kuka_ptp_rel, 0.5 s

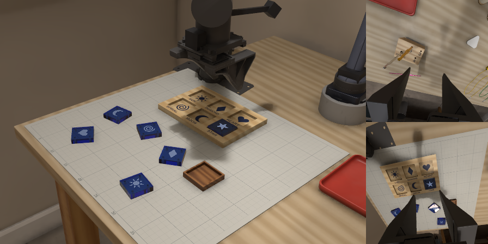R joints 35 -3 110 73 89 42, 223 -145 110, -1 1 -100, 11 99 1, 56. L joints 1 26 71 83 92 0, 399 299 126, -1 3 -100, 1 100 3, 75. Camera 817 261 471, -64 -55 -54, -66 75 2

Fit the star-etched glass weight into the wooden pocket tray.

R: PTP_REL {A1 0.00, A2 -0.17, A3 -0.38, A4 0.57, A5 0.00, A6 0.00}
R: GRIP(55.5)
